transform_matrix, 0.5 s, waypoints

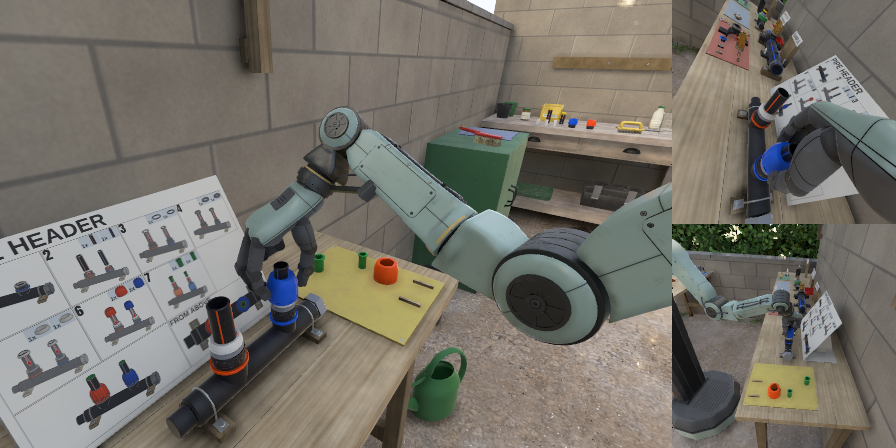R 683 77 138, 0 0 -100, 36 93 0, 44, tips 19 23 149, 31 86 150, 8 86 150, -14 52 67. Base. Camera 287 359 475, 63 -65 -43, -71 -70 2
matrix: -0.932 0.361 0.000 0.683 0.361 0.932 -0.004 0.077 -0.001 -0.004 -1.000 0.138; gripper: 0.044; thumb: 0.019 0.023 0.149; index: 0.031 0.086 0.150; middle: 0.008 0.086 0.150; ring: -0.014 0.052 0.067
base: 0.000 0.000 0.000

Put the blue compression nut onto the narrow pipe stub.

matrix: -0.980 0.198 0.000 0.683 0.198 0.980 -0.004 0.077 -0.001 -0.004 -1.000 0.117; gripper: 0.030; thumb: 0.020 0.036 0.147; index: 0.030 0.079 0.149; middle: 0.008 0.081 0.149
